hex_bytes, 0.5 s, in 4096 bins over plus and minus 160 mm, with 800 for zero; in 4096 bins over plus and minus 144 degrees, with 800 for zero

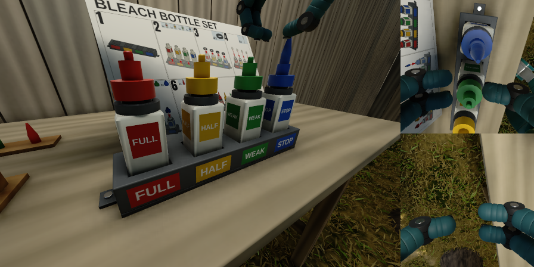R 319 -28 171, -1 100 1, -34 -1 94, 20, tips 0 -19 129, 12 18 131, -12 18 131. L 110 -39 255, -4 100 4, 54 6 -84, 27, tips 0 23 130, 12 -21 131, -12 -21 131. Base. Head 0 25. Camera 147, 0 42 91, 100 0 0

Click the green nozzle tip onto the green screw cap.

800800800800800800D7080080080080080080080080080028E6238317FC8007F9CCD80081D8078007E88078007EA807800800800800800
